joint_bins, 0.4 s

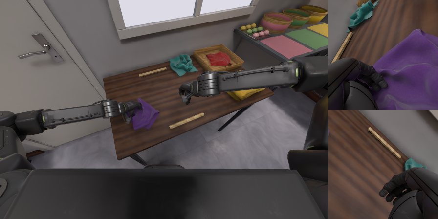R joints 103 45 -118 127 47 -56 79, 462 -100 900, 0 -1 -100, 94 35 0, 50, tips 13 8 104, 17 71 105, 3 71 105, -10 71 102, -23 72 92. L joints 62 60 -96 119 28 -41 54, 450 164 775, 5 -2 -100, -86 51 -5, 53, tips 12 -5 105, 17 -68 105, 4 -73 105, -11 -70 102, -23 -71 91. Torso joints 681. Base. Head 0 58. Camera 120 0 1336, 53 0 -85, 0 -100 0

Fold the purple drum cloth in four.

128 128 128 128 128 128 128 160 128 128 128 128 128 128 128 128 128 128 128 128 128 128 128 129 126 128 126 130 128 127 185 128 145 128 128 119 128 128 125 128 128 124 128 128 124 128 128 128 128 128 128 128
